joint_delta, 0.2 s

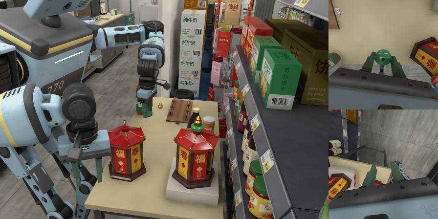R joints 106 68 -75 104 -90 99 90, 468 -393 241, 0 0 -100, -80 -60 0, 39. L joints 120 42 -110 123 87 -74 -101, 396 169 145, 0 0 -100, -2 -100 0, 43. Torso joints 442. Base. Camera 810 -840 701, -28 85 -44, 95 32 2

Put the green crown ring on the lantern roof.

R500500500500500499500500 L520412543473552474543490 B500500500
